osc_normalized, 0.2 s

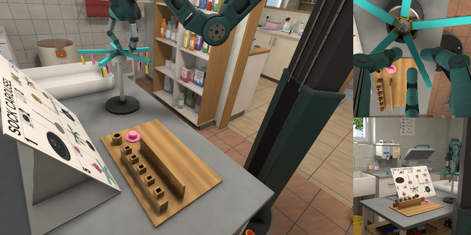R 576 8 269, 3 -12 -99, -97 -23 -1, 32, tips 0 -26 154, 20 11 152, -20 11 152. Base. Camera 378 701 449, -1 -83 -56, -99 -5 9

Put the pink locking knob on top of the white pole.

[-0.014, 0.081, 0.037, 0.035, -0.121, 0.122, 0.58, 0.000, 0.000, 0.000, 0.009, 0.007, 0.000, 0.000, 0.000, 0.000, 0.000, 0.000, 0.000]
